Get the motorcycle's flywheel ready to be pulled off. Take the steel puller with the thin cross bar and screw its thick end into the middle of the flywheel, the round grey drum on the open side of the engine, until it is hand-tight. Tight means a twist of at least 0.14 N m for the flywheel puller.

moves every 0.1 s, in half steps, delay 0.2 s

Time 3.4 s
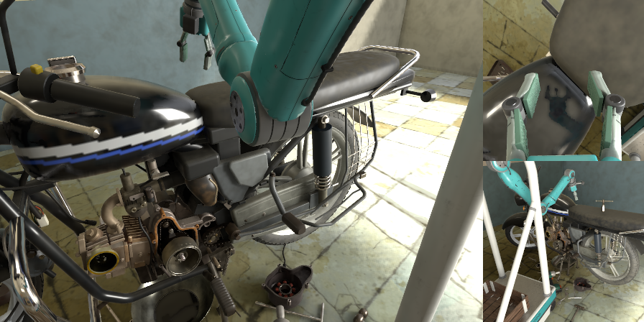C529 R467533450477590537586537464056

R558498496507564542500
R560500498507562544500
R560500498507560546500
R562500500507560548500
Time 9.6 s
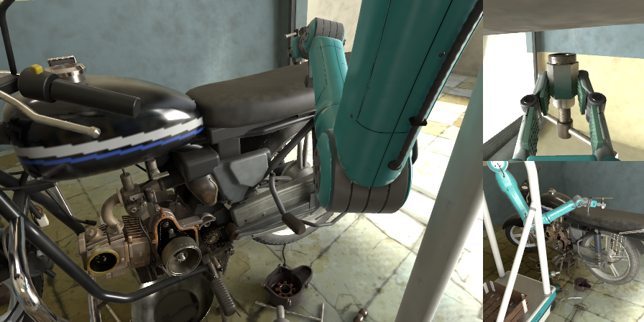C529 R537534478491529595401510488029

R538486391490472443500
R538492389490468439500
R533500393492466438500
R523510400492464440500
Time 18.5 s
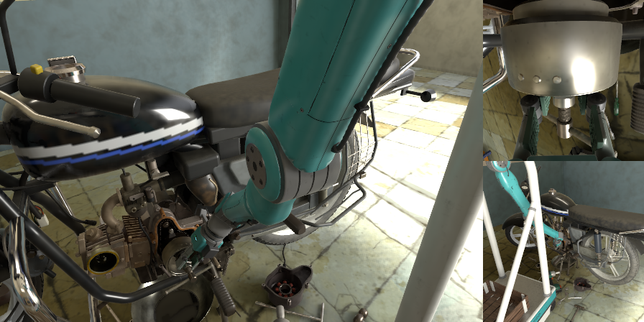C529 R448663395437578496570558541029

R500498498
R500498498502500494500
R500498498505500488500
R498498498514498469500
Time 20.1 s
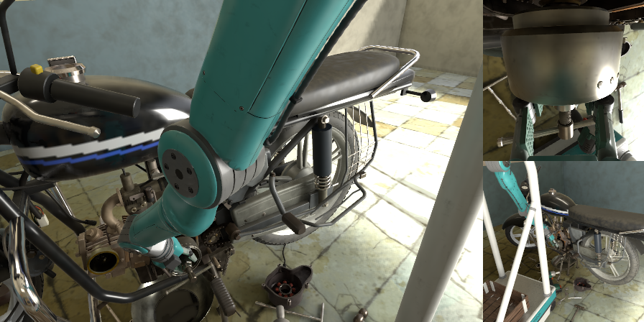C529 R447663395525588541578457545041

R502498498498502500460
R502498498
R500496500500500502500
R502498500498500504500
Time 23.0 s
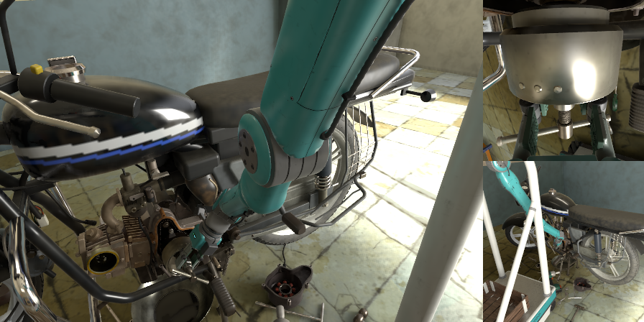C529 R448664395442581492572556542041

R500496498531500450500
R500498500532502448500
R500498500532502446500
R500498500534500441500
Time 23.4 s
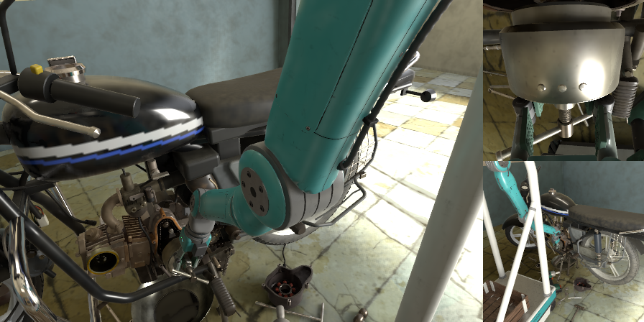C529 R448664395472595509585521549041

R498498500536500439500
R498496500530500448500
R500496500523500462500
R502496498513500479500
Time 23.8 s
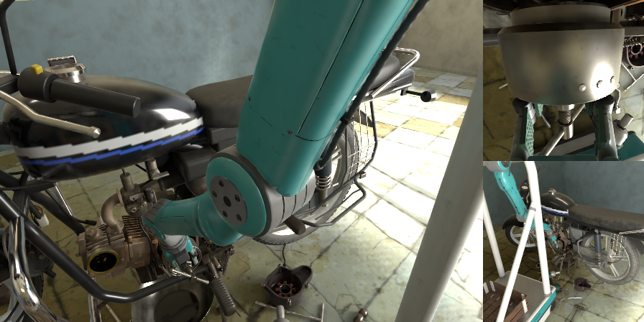C529 R447664395513593534583471548041

R502494498503500492500
hold
hold
hold
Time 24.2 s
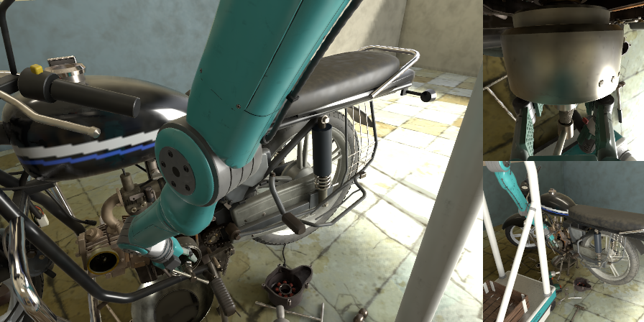C529 R447663395526587541578456545041

R502498498
R502498498500500500460
hold
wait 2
R502498500498500504500
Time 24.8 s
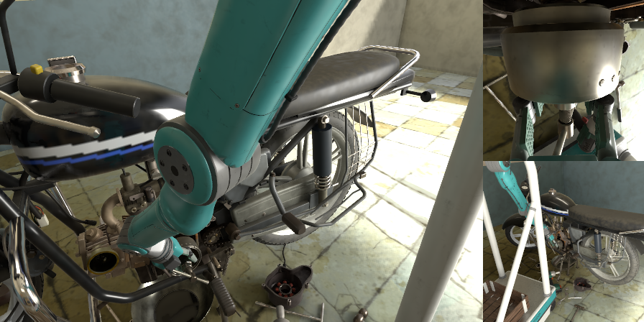C529 R447663395526587541578456545040

R500498500495500510500
R502498500487500519500
R502498500478500536500
R502500500471500550500
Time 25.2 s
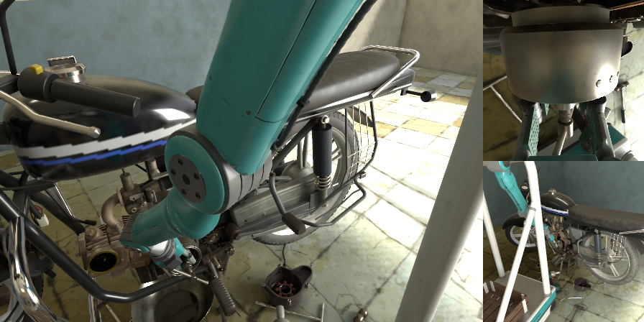C529 R448663395519591537581464547029

R502500500468500556500
R502500500468502556500
R502500500470502554500
R502500498470502554500
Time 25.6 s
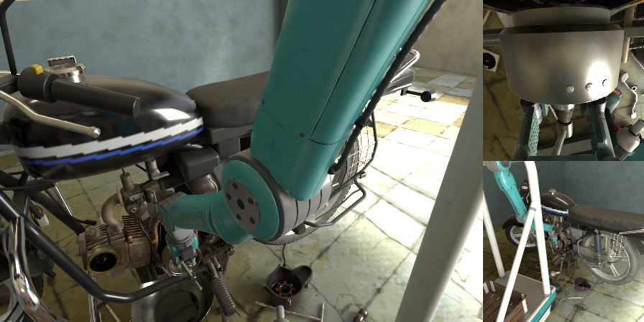C529 R448663395480597514586510550029

R500500498470500554500
R500498500475500544500
R500498500482502529500
R500496498491502515500
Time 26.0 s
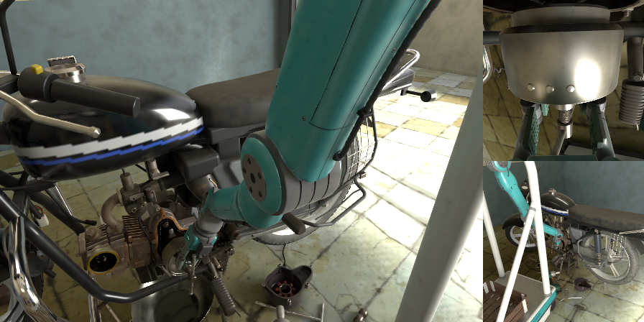C529 R448664395445583494574552543029

hold
R498496498498500502500
hold
hold
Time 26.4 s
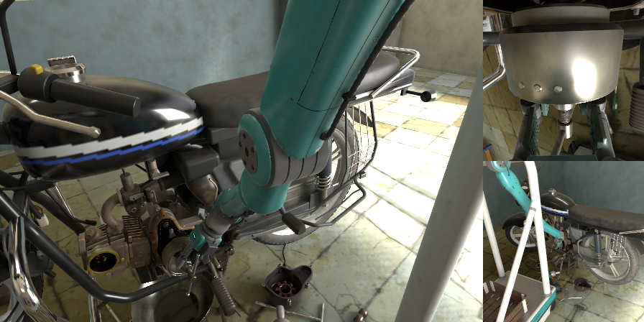C529 R448664395440579491570558541029

R500496500500500500512
hold
R500496500502500496500
R500498498507500487500
R500500496516500473500
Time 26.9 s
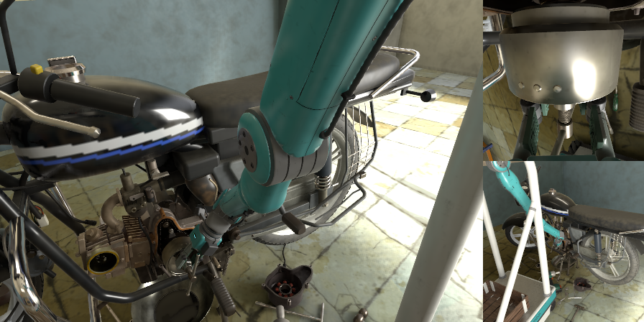C529 R448663396441580492571557541038

R500498498525500458500
R500496498529500450500
R500496498532502446500
R500498500534502443500
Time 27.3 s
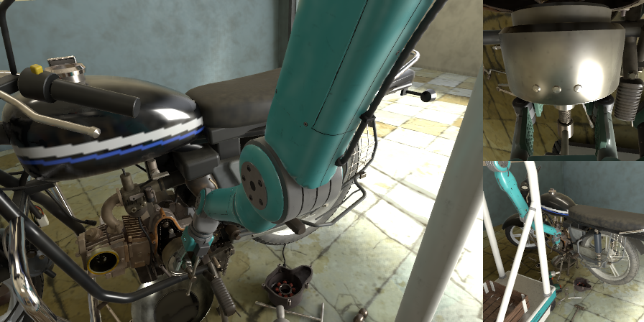C529 R448664395466594506583527548041

R500498500534500441500
R498498500536500439500
R500496500531500450500
R500494500522500464500
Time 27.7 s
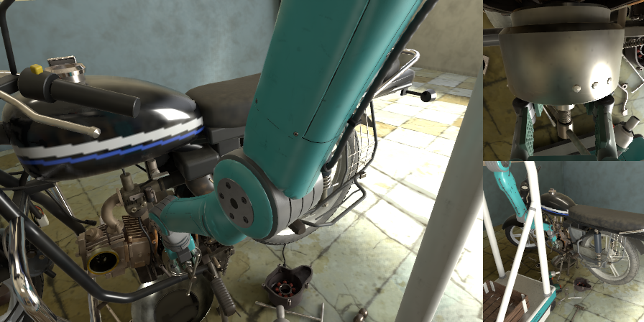C529 R448664395509595531584476548041

R502496498513500479500
hold
hold
hold
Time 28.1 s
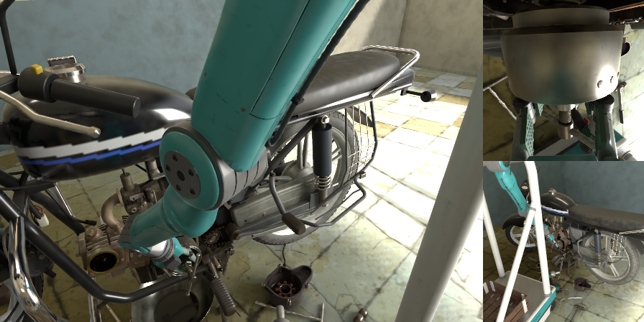C529 R447663395525588541578457545041

R500496500500500498460
R500498500500500500500
hold
R504498498498502502500
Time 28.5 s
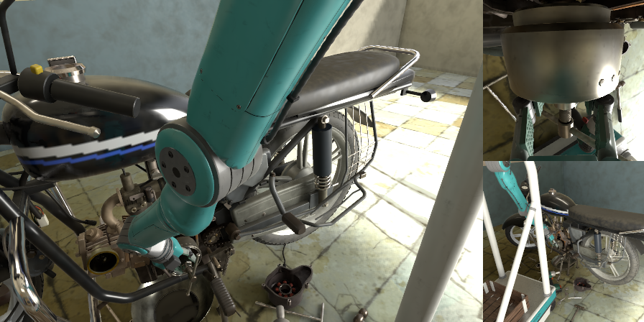C529 R447663395525588541578457545041

R502496500494500506500
R502498500491500515500
R502500500480500533500
R502500498469500550500
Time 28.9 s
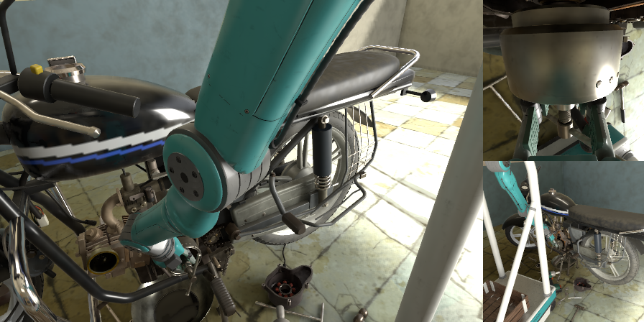C529 R447663395521590538580462546029

R504500500468500558500
R502500498468502556500
R502500498470502554500
R502500498470500556500
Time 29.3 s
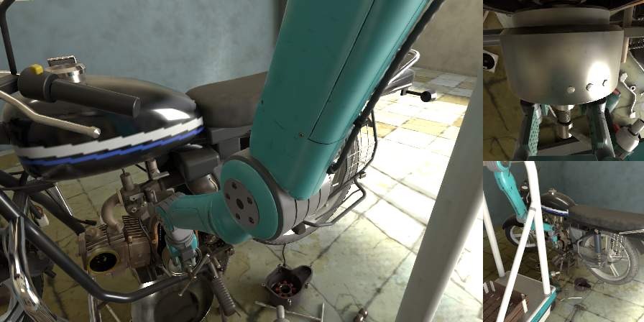C529 R448663395482597515586509550029

R500500498468500554500
R500498498475502544500
R500498498482502531500
R500498498489500517500
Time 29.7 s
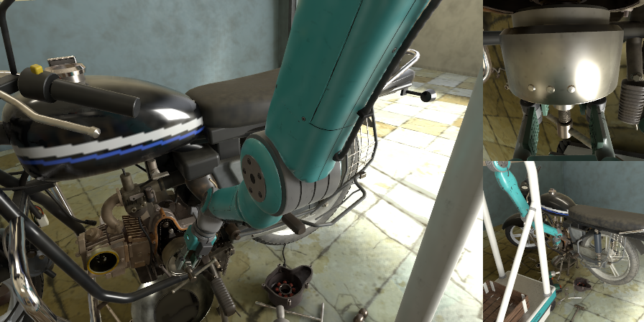C529 R448664395445584495574551543029

hold
hold
R500496498500500500512
hold
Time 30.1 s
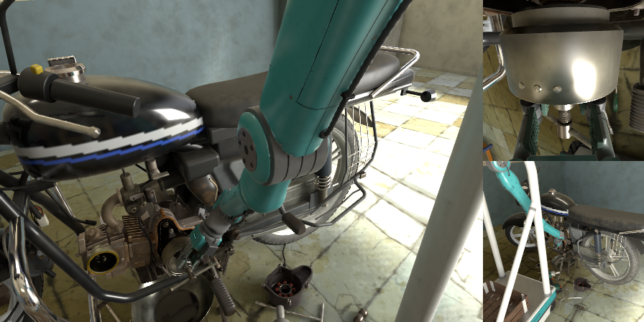C529 R448664395439579491570558541029

R500498498502500496500
R500498498507500487500
R500498496516500471500
R500496498525500456500
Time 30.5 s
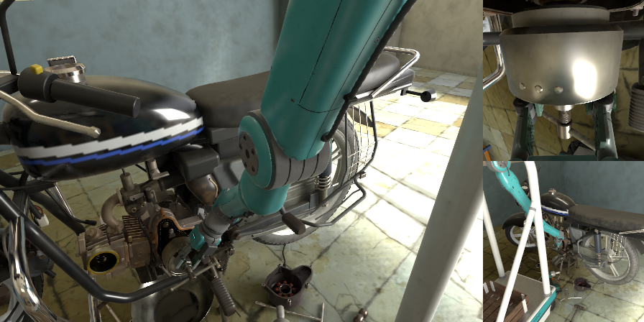C529 R448664395443582493573554542041

R500496498530500448500
R500498500532500446500
R500498500534500445500
R498498500534500441500
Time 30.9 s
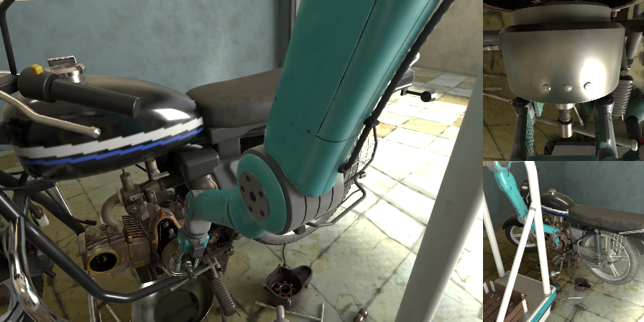C529 R448664395477597512586514550041

R498498500536502439500
R500496500531502450500
R500494500522500464500
R500496500511500481500
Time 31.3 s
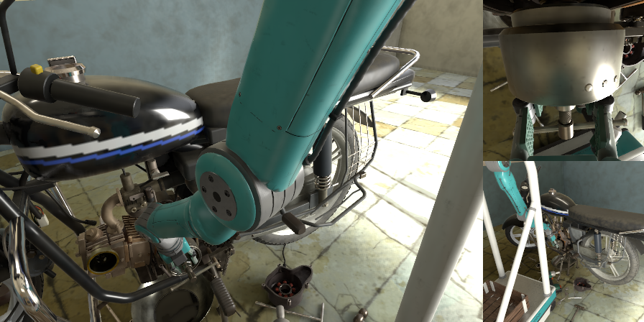C529 R448664395517592536582466546041

R502496498
R504496498500500498500
hold
R500496500500500500460
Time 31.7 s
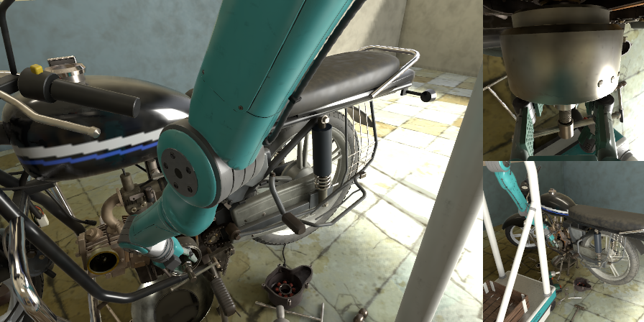C529 R448663395525588541578457545041

hold
hold
hold
R500498500498500502500
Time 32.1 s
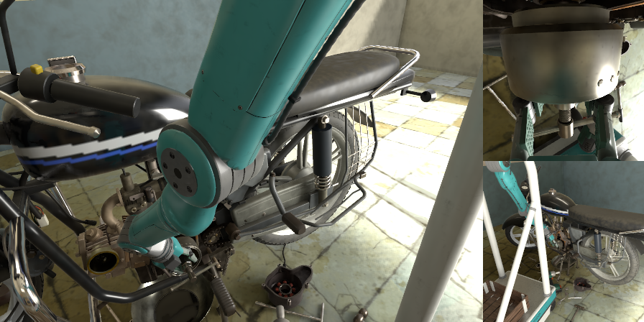C529 R447663395525588541578457545036

R500498500496500506500
R502498500493500515500
R502500500482500531500
R502500500471500548500
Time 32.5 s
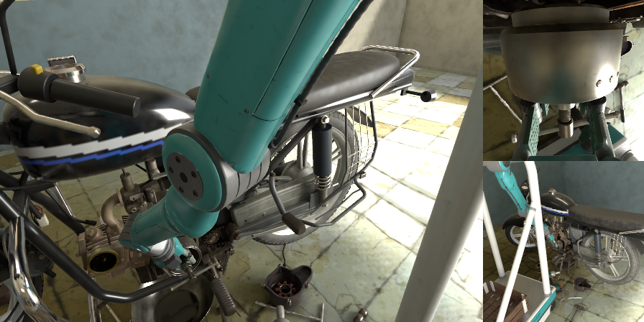C529 R447663395521590538580462546029

R504500500468500554500
R502500500470500556500
R502500500470502554500
R502500498468502556500
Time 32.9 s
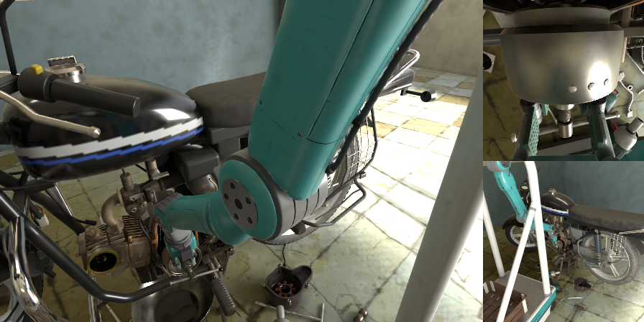C529 R448663395483597516586507550029

R500500498468502556500
R500500498473502546500
R500498498480500533500
R500498498489500519500
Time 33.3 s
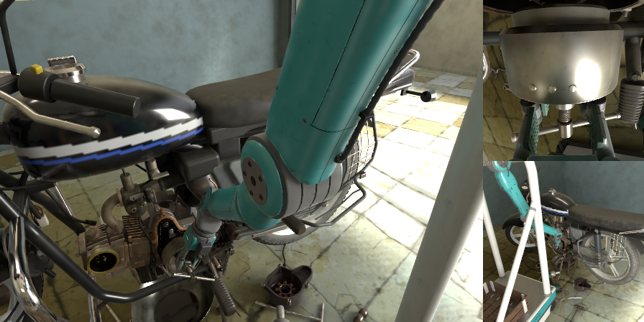C529 R448663395446584495575551543029

hold
hold
hold
hold
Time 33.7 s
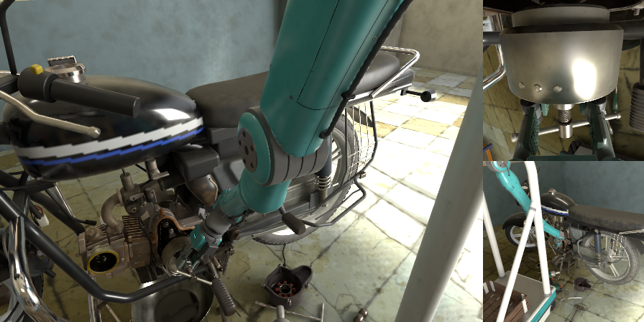C529 R448663395439579491570558541029

R502496500
R502496500500500500500
hold
R500498500500500500512
hold
R500498498502500498500
R498498498504500494500
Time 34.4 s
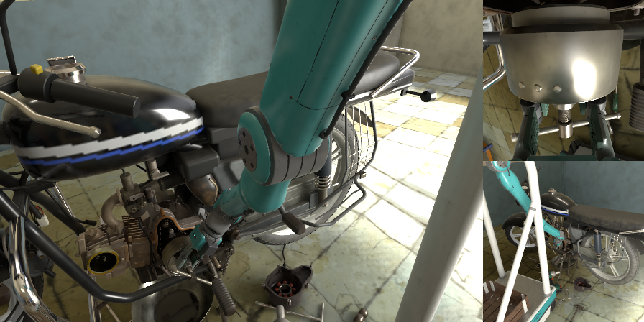C529 R448664395439579491570558541030

R500498496511500481500
R500498498521500462500
R502498496529500450500
R498496500532502446500
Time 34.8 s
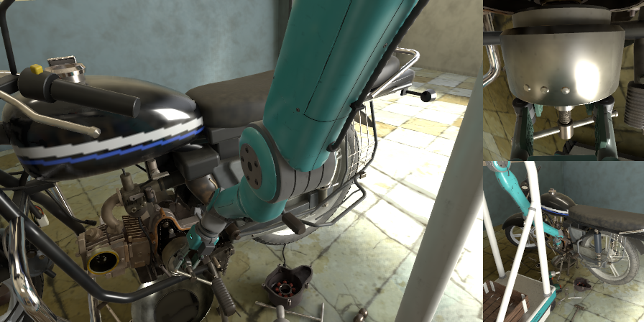C529 R448664395453588498578543545041

R498496500534502443500
R500496500534500441500
R500498500536500439500
R500498500532500446500
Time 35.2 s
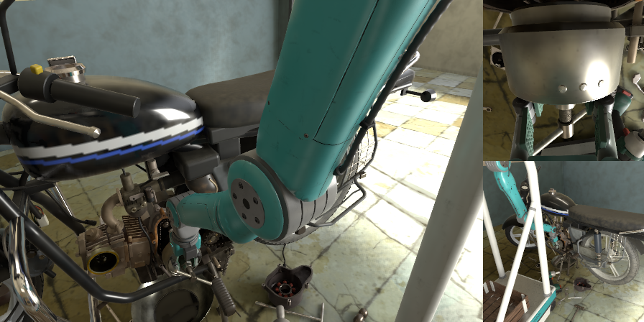C529 R448664395494597522587494550041

R500496500525500460500
R500494498516500475500
hold
R502496500500500496500
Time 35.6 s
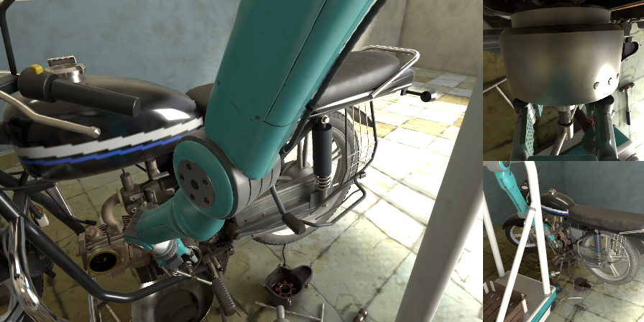C529 R447664395523589540579459545041

hold
hold
R500498498500500500460
hold
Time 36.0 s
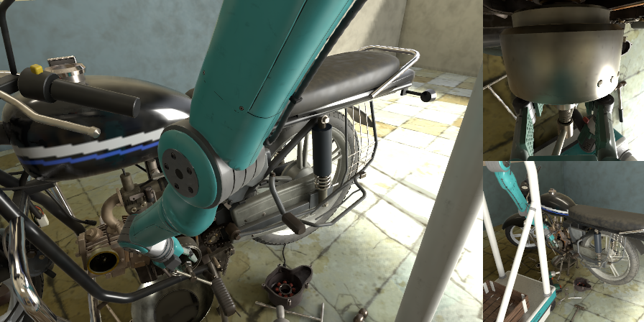C529 R447663395525588540578457545041

R500496500500500502500
R502496500498500504500
R502498500495500508500
R502500498491500515500
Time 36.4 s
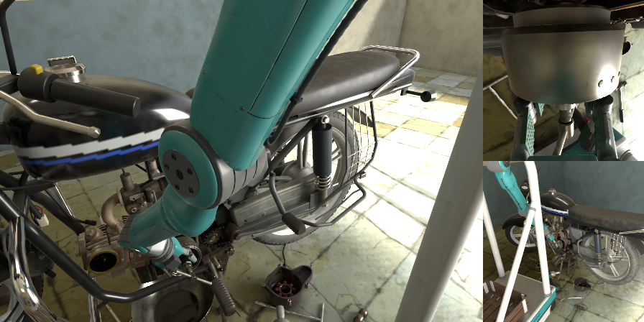C529 R447663395524589540579459545029

R502500498480500533500
R504500498470500552500
R504500498466500559500
R504500498468502556500
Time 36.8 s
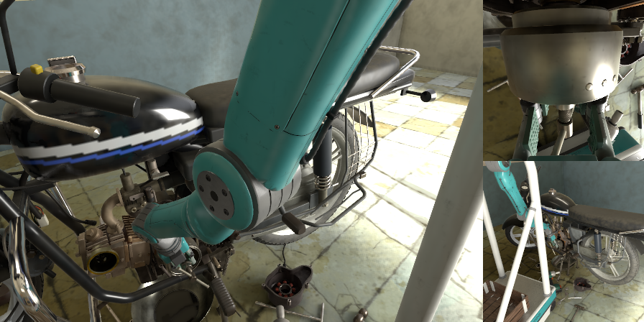C529 R448663395501597526586486550029

R502500498468502556500
R502502498468502556500
R502500498470502552500
R500500498477502542500
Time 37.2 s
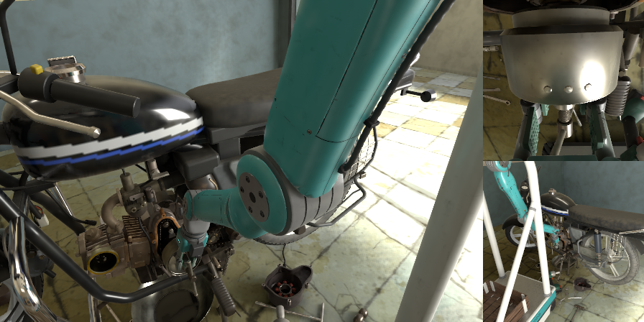C529 R448663395458591502581536547029

R500500498484500527500
R500498496491500513500
hold
hold
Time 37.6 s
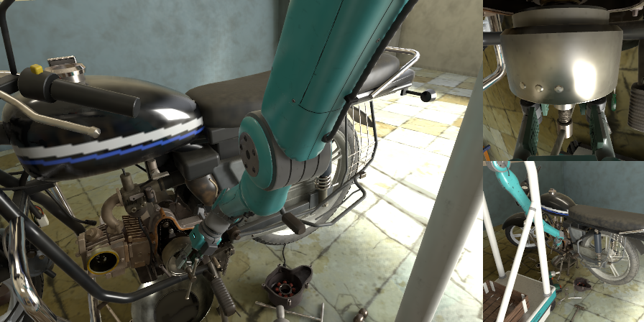C529 R448663396440579492570558541029

R500498496498500500512
R500498498500500500500
R500498498502500496500
R500498496505500488500
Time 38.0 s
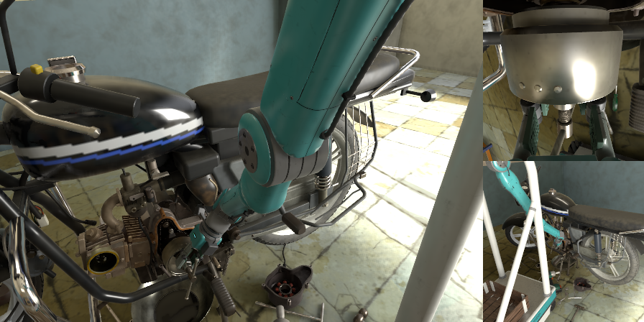C529 R448663396440579492570558541029

R498500496516500471500
R500498498525500456500
R500496498531500450500
R500498500532500448500
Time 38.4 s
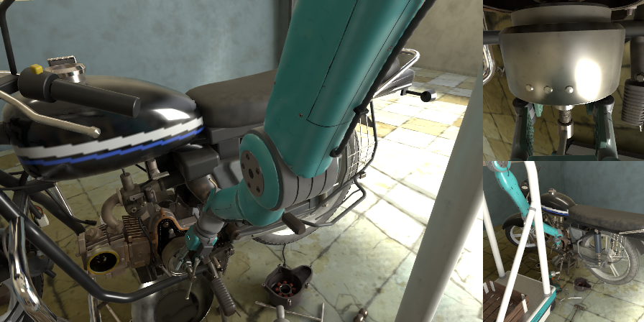C529 R448664395458591500580537546041

R500498500532502446500
R498496500534502441500
R498498500536500439500
R500496500532500448500
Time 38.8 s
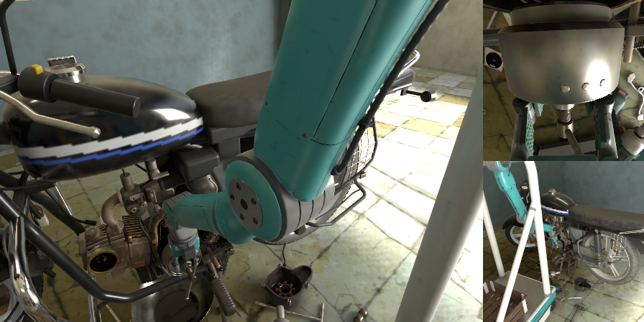C529 R448664395498597524586490549041

R500494500523500462500
R502496500513500479500
R502496498503500492500
hold
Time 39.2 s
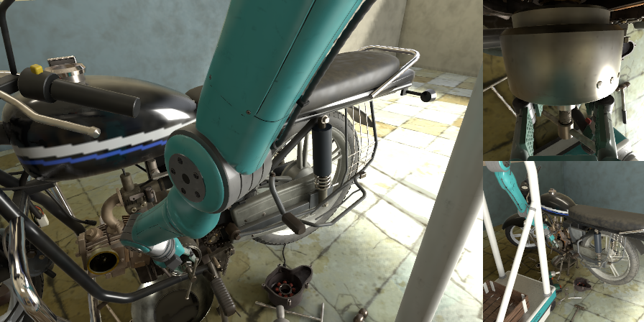C529 R447664395525588541578457545041

hold
hold
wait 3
R504496502
hold
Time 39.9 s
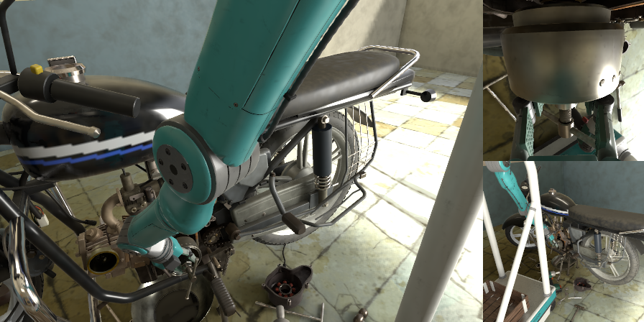C529 R447664395526588541578456545041

hold
hold
R500498498500500500460
hold
R502496500500500502500
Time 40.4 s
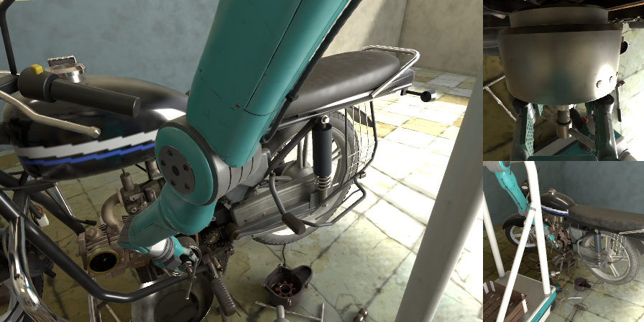C529 R448663395526588541578456545041

R502496500498500504500
R502498500497500508500
R502496502491500515500
R502498500482500531500
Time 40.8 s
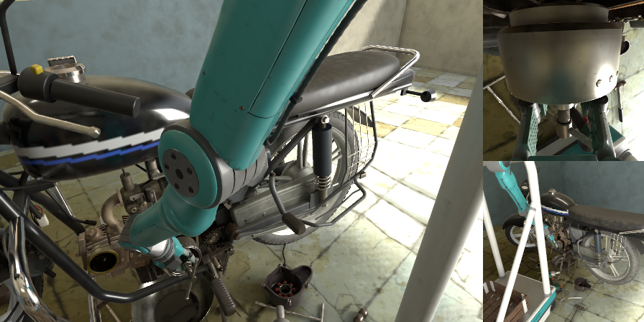C529 R448664395524589540579458545029

R504498500473500548500
R504498502468500554500
R504498502468500554500
R504498500470502554500
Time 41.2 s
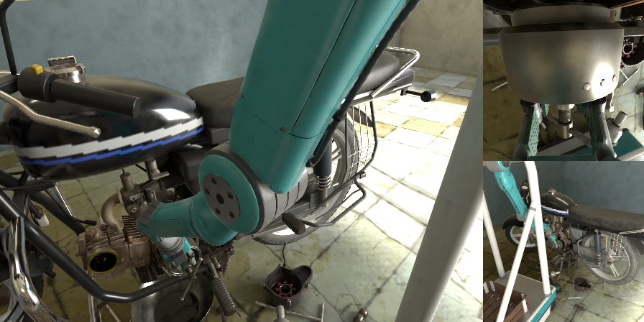C529 R448664395498597524586489550029

R502498500470502554500
R502498500470502554500
R502496502473502546500
R502496502480500531500
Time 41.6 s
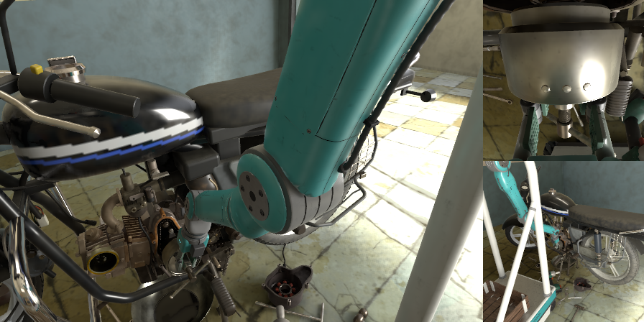C529 R448664395457590501580537547029

R502496502489500517500
R502496500496500506500
hold
hold
